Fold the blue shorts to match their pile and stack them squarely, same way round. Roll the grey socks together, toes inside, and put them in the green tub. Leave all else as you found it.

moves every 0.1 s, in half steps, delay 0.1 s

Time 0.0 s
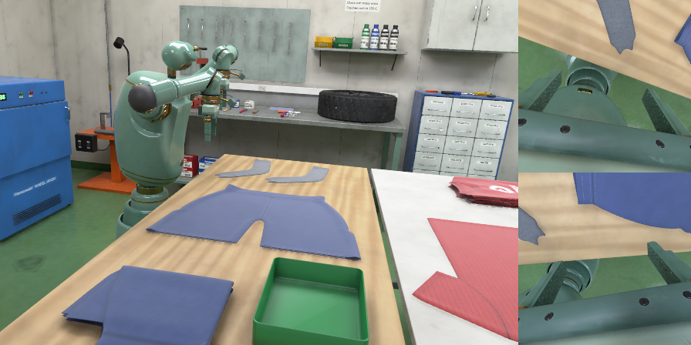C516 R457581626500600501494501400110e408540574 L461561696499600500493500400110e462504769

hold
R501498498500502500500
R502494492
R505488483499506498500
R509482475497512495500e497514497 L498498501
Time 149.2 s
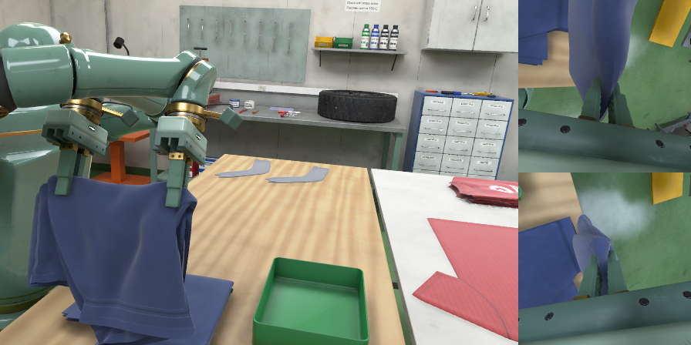C516 R470562396496588452483452414009e412515380 L423562403496588452483452414011e445537495

hold
hold
hold
hold
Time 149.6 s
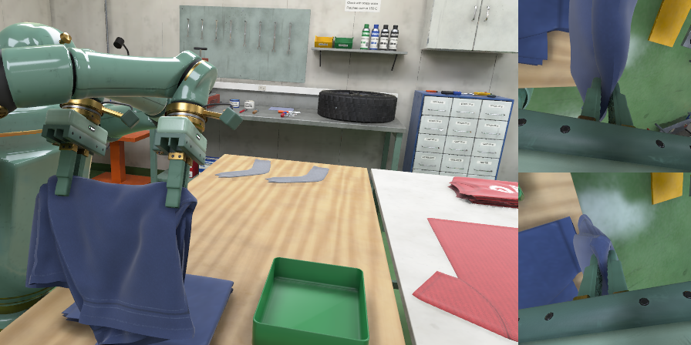C516 R470562396496588452483452414009e412515380 L423562403496588452483452414011e445537495

hold
hold
hold
hold
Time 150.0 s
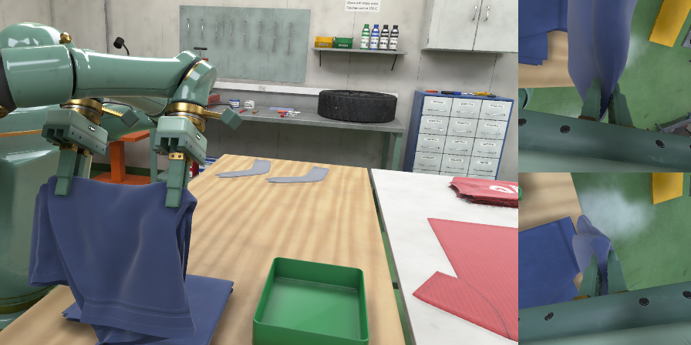C516 R470562396496588452483452414009e412515380 L423562403496588452483452414011e445537495

hold
hold
hold
hold
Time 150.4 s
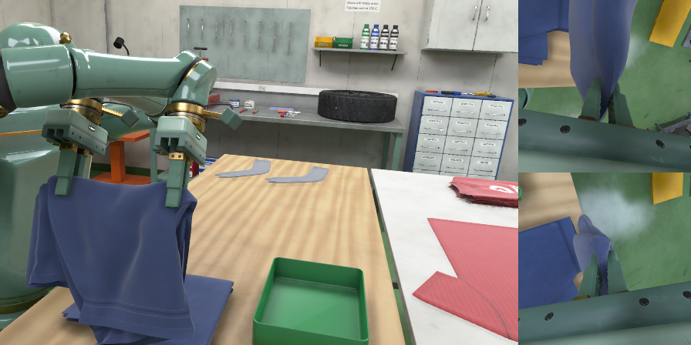C516 R470562396496588452483452414009e412515380 L423562403496588452483452414011e445537495

hold
hold
hold
hold
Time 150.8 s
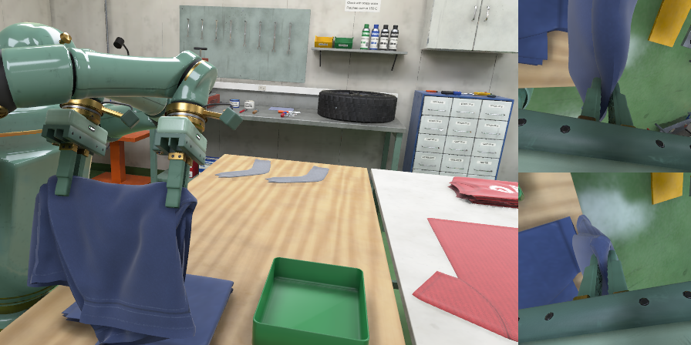C516 R470562396496588452483452414009e412515380 L423562403496588452483452414011e445537495

hold
hold
hold
hold
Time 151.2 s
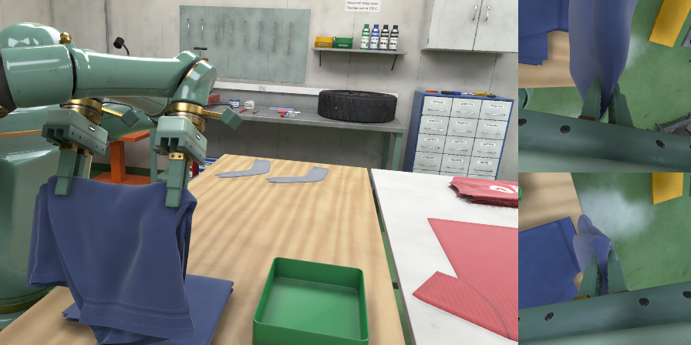C516 R470562396496588452483452414009e412515380 L423562403496588452483452414011e445537495

R499500502 L499502502
R499504502 L499504502
R501510502 L501508502
R501514502 L501514504
R503520505 L502520507
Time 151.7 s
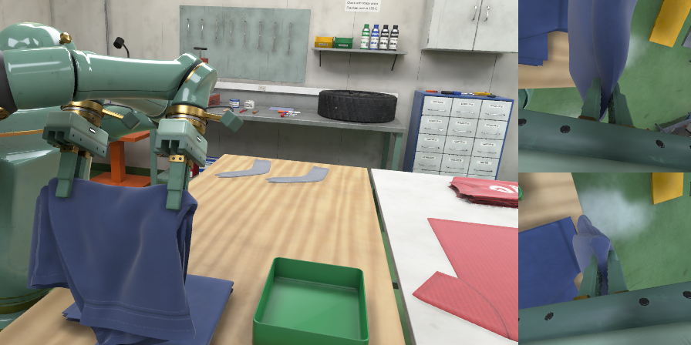C516 R470563396496588452483452414009e413516380 L423563403496588452483452414011e445538496

R504524507 L504524507
R504528509 L506528510
R503530511500502500500 L505530512
R504532516 L502532515498500499500
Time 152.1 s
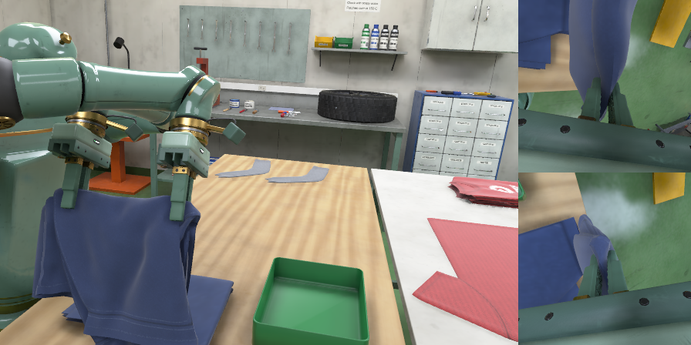C516 R471569398496588452483452414009e415518380 L424569405496588452483452414011e447542498

R504532518498500499500 L501532519
R503534521 L503534521
R504532524498500499500 L504534524498500501500
R504532524498500499500 L502534523
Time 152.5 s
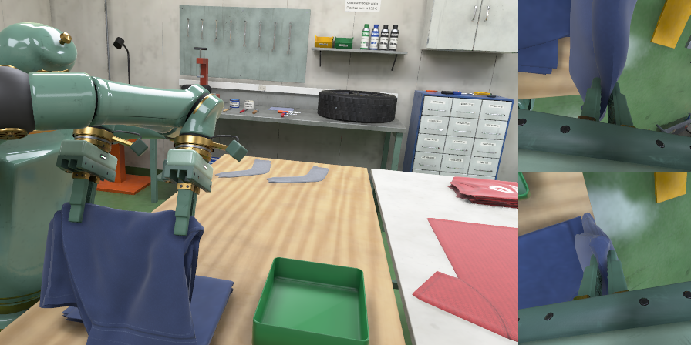C516 R472577401496587451482452414009e418522382 L425576408496587451483451414011e451547502

R504530524496500499500 L503532526498500499500
R503530526e520520518 L503530526498500499500
R505530528498500501500e520522518 L503530528e513534528
R505530528 L503530528498500501500
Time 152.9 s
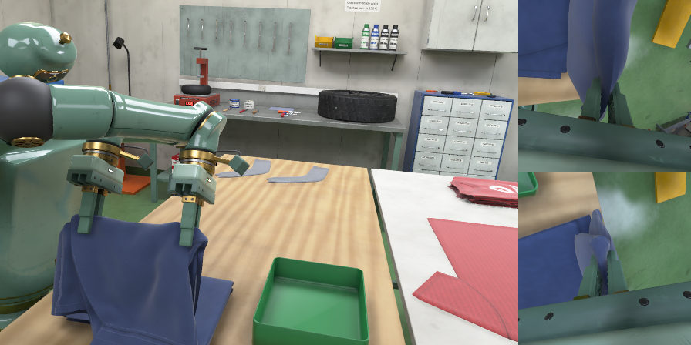C516 R473584407496586450482450415009e422525385 L426584414496586450483450415011e454552508

R505530528 L505530528
R505528528498498499500 L504528530498502499500
R505526528496498499500 L502528530
R504528530 L504528530498500501500
